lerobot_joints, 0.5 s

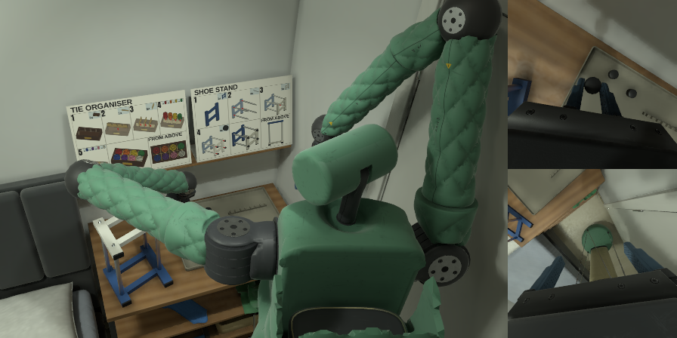R joints 166 -1 -146 139 -14 29 -135, 443 -15 581, 0 0 -100, 0 -100 0, 110. L joints 79 55 -116 94 49 -53 98, 808 455 132, 36 21 -91, 59 -81 5, 29. Torso joints 933. Base. Camera -689 285 1579, 77 -7 -64, -3 -100 7
{"right_j1.pos": 166.0, "right_j2.pos": -1.2, "right_j3.pos": -146.3, "right_j4.pos": 139.0, "right_j5.pos": -14.0, "right_j6.pos": 29.1, "right_j7.pos": -134.6, "right_grip.pos": 100, "left_j1.pos": 79.0, "left_j2.pos": 54.7, "left_j3.pos": -115.6, "left_j4.pos": 93.7, "left_j5.pos": 49.0, "left_j6.pos": -52.8, "left_j7.pos": 98.4, "left_grip.pos": 26, "t1.pos": 933.0, "forward.pos": 0.0, "left.pos": 0.0, "turn_left.pos": 0.0}

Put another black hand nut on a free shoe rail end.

{"right_j1.pos": 165.8, "right_j2.pos": -1.3, "right_j3.pos": -146.4, "right_j4.pos": 138.9, "right_j5.pos": -14.1, "right_j6.pos": 28.9, "right_j7.pos": -134.6, "right_grip.pos": 100, "left_j1.pos": 85.1, "left_j2.pos": 68.7, "left_j3.pos": -113.7, "left_j4.pos": 114.1, "left_j5.pos": 49.6, "left_j6.pos": -61.2, "left_j7.pos": 99.2, "left_grip.pos": 0, "t1.pos": 934.6, "forward.pos": 0.0, "left.pos": 0.0, "turn_left.pos": 0.0}
